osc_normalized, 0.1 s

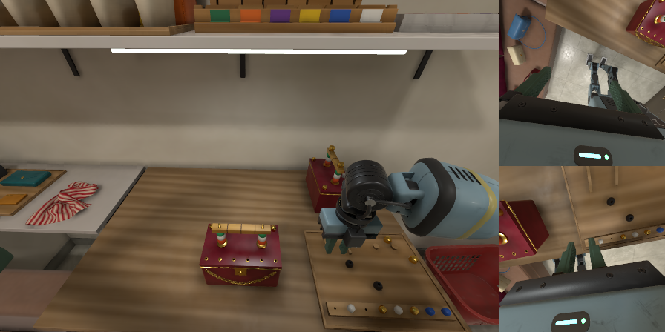R 389 -253 956, 0 0 -100, -14 -99 0, 25. L 289 301 1205, 0 0 -100, 0 -100 0, 110. Base. Head -7 37. Camera 153 -10 1408, 79 -10 -60, -12 -99 0

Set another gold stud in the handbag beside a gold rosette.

[-0.083, -0.102, -0.072, 0.000, 0.000, 0.000, 0.55, 0.000, 0.000, 0.000, 0.000, 0.000, 0.000, -1.00, 0.000, 0.000, 0.000, 0.000, 0.000]
